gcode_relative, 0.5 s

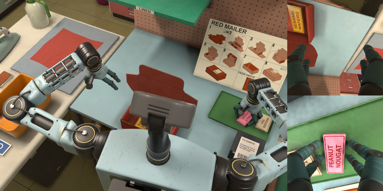R 532 -297 846, 0 0 -100, 51 86 0, 53, tips 19 -35 131, 19 34 131, -19 34 131, -19 -34 131. L 414 338 1050, 26 0 -97, -1 100 0, 112, tips 19 66 131, 19 -67 131, -19 -66 131, -19 66 131. Base. Camera -317 -89 2011, 58 19 -79, 28 -96 -3

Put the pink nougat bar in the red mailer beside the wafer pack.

T1 G91 G1 X0.6 Y-0.2 Z-1.1 A0.0 B0.0 C0.0 S47.8
T1 M100 (thumb) 0.0 5.3 0.0
T1 M100 (index) 0.0 -5.5 0.0
T1 M100 (middle) 0.0 -5.5 0.0
T1 M100 (ring) 0.0 5.7 0.0
